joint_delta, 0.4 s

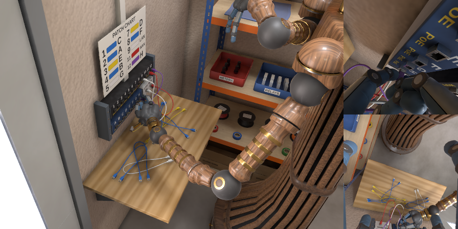R joints -72 104 57 136 -132 -113 -138, 355 -165 592, -19 15 -97, 43 90 5, 195, tips 0 -110 179, 109 0 179, 0 109 179, -109 0 179. L joints 61 43 -99 90 -38 16 -25, 789 55 214, 62 -78 -6, 77 59 24, 0, tips 0 -21 149, 10 -9 180, 0 24 105, -15 -3 182. Torso joints 480. Base. Camera 266 1226 1254, 22 -72 -66, -94 -34 5

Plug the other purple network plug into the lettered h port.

Rt500500500i500500500m500500500r500500500 L495500504496501494501500t500495492i508500501m500502506r494500500 B500500500
